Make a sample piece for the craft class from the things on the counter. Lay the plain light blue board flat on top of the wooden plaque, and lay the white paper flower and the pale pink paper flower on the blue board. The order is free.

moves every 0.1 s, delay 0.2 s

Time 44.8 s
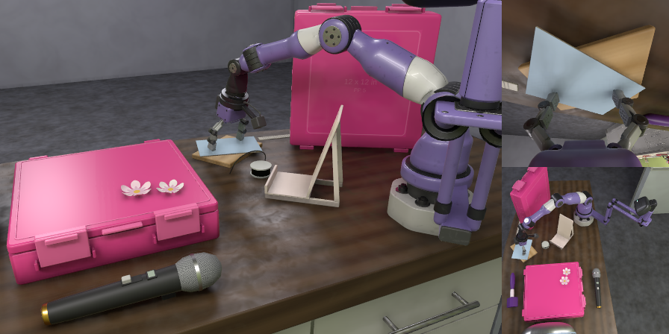C525 R485604509482597518430500428082

R499501497500475500500
R499501497500475500500
R499501496500475500500
R499501497500476500500
R500501497500478500500
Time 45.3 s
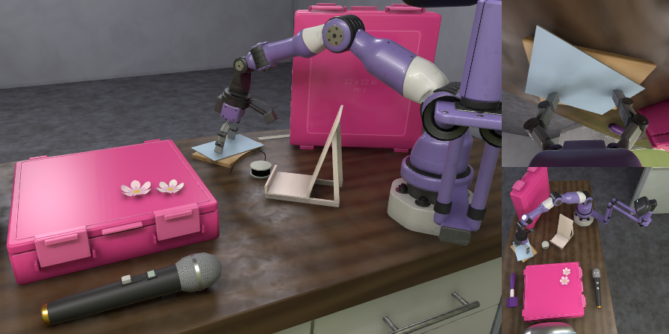C525 R484604507475597506477500403082

R500501498500484500500
R500501499500490500500
R500501499500495500500
R500499500
R500487500
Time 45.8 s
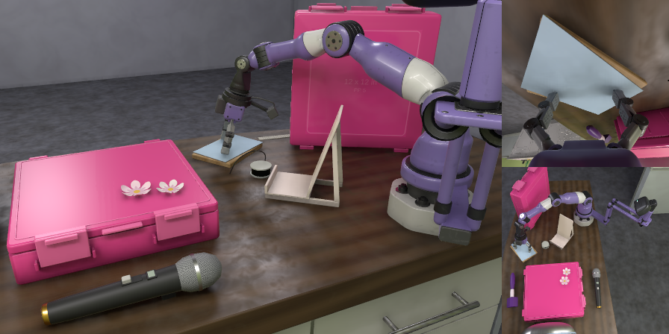C525 R484604506474597498508500400082

R500477500
R500483500
R500494500
hold
hold
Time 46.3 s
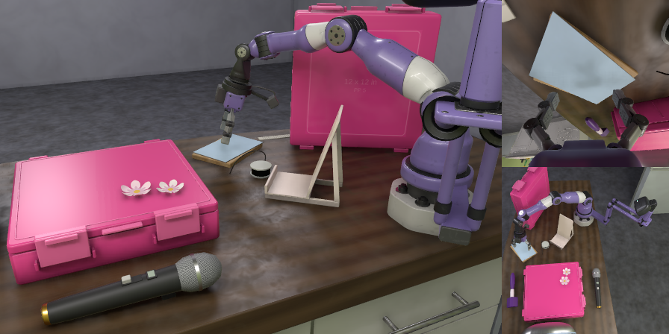C525 R484597506474597498508500400082

R494496495498506501489
R488490488496514503500
R481482479492524505500
R475476470488533506500
R472474464485538507500
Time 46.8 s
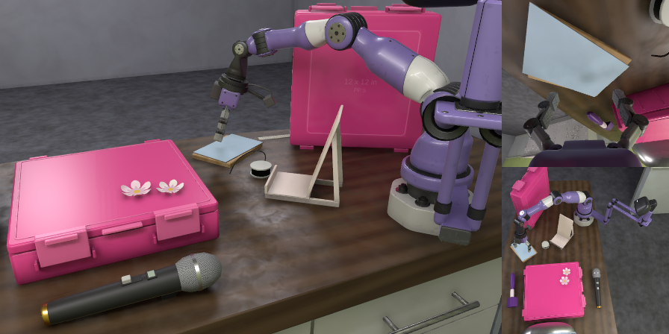C525 R481595503472596498498497400082

R473474461483540508500
R475476460481539508500
R477478458478539508500
R479481457476538507500
R482483457475537506500
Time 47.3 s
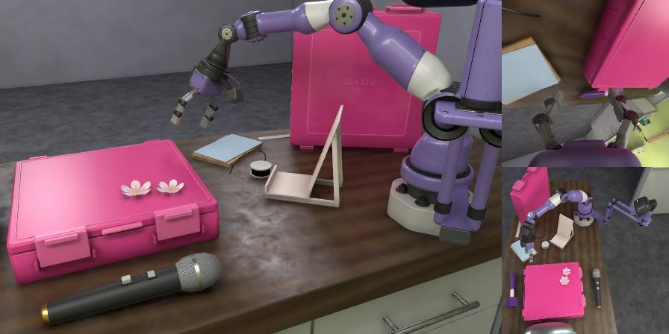C525 R466580481456590496432463437071

R485487456473536506500
R487491455471535506500
R490494455469534504500
R493497455468534503500
R495500455466532502500
